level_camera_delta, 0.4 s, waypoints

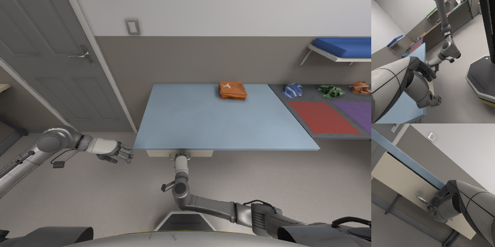R -34 703 343, 0 81 59, -1 -59 81, 0, tips 18 47 132, 24 56 134, 5 49 132, -11 56 130. L -290 531 250, 18 98 2, -98 18 -9, 50, tips 13 -18 134, 25 -84 135, 6 -84 135, -12 -84 131. Base. Head 0 48. Camera 1383, 0 74 67, 100 0 0

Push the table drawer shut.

R500496510500500501500t507530481i497486493m501497498r500499499 L499500500500500501499t500500500r500500500 B499500500
